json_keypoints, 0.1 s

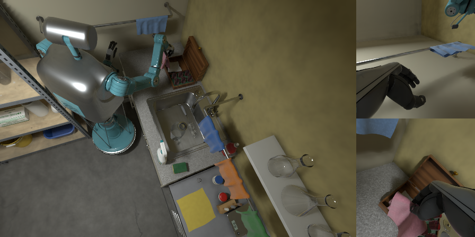R 591 -268 183, -5 10 -99, 82 -57 -10, 0, tips 15 46 122, 20 58 126, 3 54 124. L 427 101 191, 97 21 -11, -11 -2 -99, 33, tips 15 -23 124, 21 -71 125, 4 -71 125. Base. Camera -368 -679 1278, 42 6 -91, 45 -88 15
{"right": {"points": [596.6, -280.4, 302.2, 582.6, -262.8, 183.9, 599.0, -274.1, 181.9], "thumb": [15.1, 45.6, 121.6], "index": [19.9, 57.6, 125.6], "middle": [3.5, 54.0, 124.3]}, "left": {"points": [310.0, 75.6, 203.6, 423.8, 100.3, 164.4, 429.4, 101.4, 216.7], "thumb": [14.7, -23.3, 123.9], "index": [21.0, -71.1, 125.2], "middle": [4.3, -70.9, 125.3]}, "base": [0.0, 0.0, 0.000]}

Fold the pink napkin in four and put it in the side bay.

{"right": {"points": [595.6, -279.9, 301.6, 581.7, -262.2, 183.3, 598.0, -273.6, 181.4], "thumb": [18.3, 65.2, 112.0], "index": [19.5, 38.2, 116.9], "middle": [4.9, 47.0, 121.2]}, "left": {"points": [310.0, 75.6, 203.6, 423.8, 100.2, 164.4, 429.4, 101.4, 216.8], "thumb": [14.9, -23.7, 123.9], "middle": [4.3, -71.0, 125.3]}, "base": [-0.1, -0.1, 0.000]}
